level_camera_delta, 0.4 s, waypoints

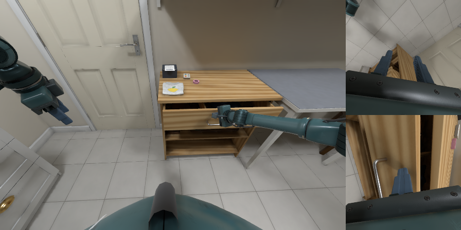R 252 483 555, -24 59 78, -17 -81 56, 0. L -352 261 299, 0 98 20, -62 -16 77, 49. Base. Head -3 41. Camera 604, 0 66 75, 100 0 0

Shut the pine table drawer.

R502501536503502500501 L500501502500500500500 B500500500
